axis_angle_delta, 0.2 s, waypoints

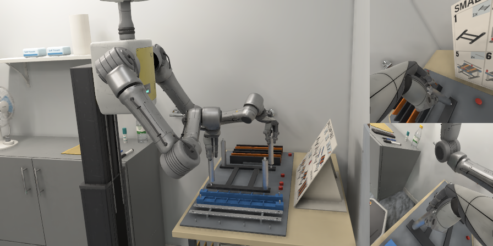R 344 116 159, 0 0 -100, -15 99 0, 16, tips 16 35 134, 24 65 136, 6 68 135, -11 61 131. L 613 351 159, 0 0 -100, -59 -81 0, 16, tips 16 -33 133, 26 -63 135, 8 -66 135, -11 -60 131. Base. Camera 578 -1435 687, -21 95 -23, 98 20 -6

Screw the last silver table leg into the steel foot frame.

right position: -0.2 0.1 -0.3; rotation: 0.98 -0.15 0.13 0.1; gripper: 0.0; thumb: 0.0 2.8 -1.1; index: -0.2 -1.9 -0.8; middle: 0.0 -1.0 -0.4
left position: 0.1 -0.2 -0.1; rotation: 1.00 -0.02 -0.01 0.1; gripper: 0.0; thumb: -0.4 -2.6 -1.0; index: -0.3 1.6 -0.7; middle: -0.1 1.1 -0.5
base: 0.0 0.0 0.0
